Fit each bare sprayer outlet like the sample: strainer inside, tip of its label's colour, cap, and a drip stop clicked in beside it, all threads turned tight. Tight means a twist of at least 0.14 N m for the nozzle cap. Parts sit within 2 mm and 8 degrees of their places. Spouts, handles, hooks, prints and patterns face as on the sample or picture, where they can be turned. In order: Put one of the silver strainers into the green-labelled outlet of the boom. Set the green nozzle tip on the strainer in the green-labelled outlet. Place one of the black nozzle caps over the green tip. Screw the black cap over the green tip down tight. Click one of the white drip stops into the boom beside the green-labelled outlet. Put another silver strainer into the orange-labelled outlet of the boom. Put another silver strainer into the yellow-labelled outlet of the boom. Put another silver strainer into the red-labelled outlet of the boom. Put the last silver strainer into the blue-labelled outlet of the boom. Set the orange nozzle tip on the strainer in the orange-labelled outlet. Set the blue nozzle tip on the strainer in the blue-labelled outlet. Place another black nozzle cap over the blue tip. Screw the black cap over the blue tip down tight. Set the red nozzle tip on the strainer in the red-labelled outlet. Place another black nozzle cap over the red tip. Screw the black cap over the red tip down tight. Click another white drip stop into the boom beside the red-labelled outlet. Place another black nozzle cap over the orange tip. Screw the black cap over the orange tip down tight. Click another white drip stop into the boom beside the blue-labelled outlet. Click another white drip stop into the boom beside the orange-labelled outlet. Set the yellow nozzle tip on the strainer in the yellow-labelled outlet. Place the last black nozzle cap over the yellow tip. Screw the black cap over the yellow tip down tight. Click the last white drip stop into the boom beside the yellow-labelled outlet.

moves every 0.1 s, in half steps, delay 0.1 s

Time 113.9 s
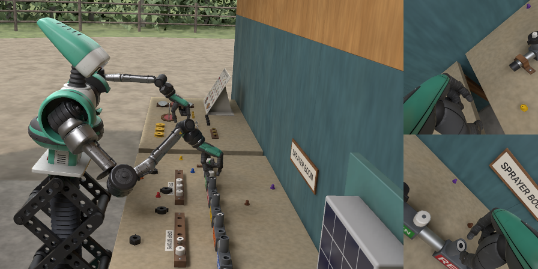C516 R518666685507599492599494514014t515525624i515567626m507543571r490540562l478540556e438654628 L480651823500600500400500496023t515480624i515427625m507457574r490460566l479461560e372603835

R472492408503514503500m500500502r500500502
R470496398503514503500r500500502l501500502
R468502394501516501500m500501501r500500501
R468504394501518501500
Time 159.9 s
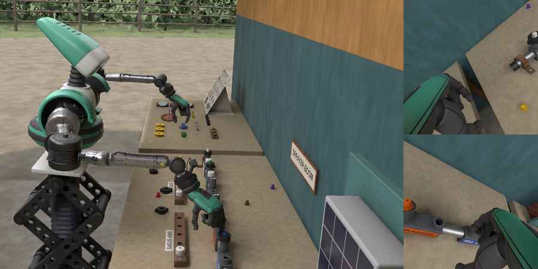C516 R513669576500600500595500469042t515507624i514584626m506544574r490540566l478539560e404614581 L480651823500600500400500496023t515480624i515427625m507457574r490460566l479461560e372603835

R536498481500496500500
R527500470500496500500i501504499
R518500462500496500500
R503500457499496499500i499504499
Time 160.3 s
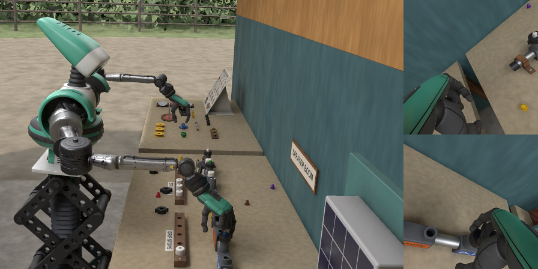C516 R519670572499600500596501472042t515507624i516585626m506544574r490540566l478539560e411618584 L480651823500600500400500496023t515480624i515427625m507457574r490460566l479461560e372603835

R492500458499496499500
R479500463500496500500i498502500
R470500471501496499500
R462500482i499499500
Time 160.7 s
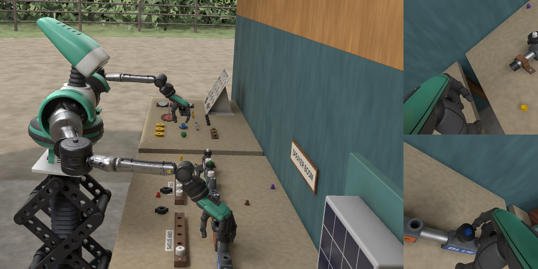C516 R517670564499600500597501475044t515507624i515589625m506544574r490540566l478539560e412618584 L480651823500600500400500496023t515480624i515427625m507457574r490460566l479461560e372603835

R459502495500496500500i499498500
R462500509i499497500
R467500519500496500500i499496500
R475500528500496500500
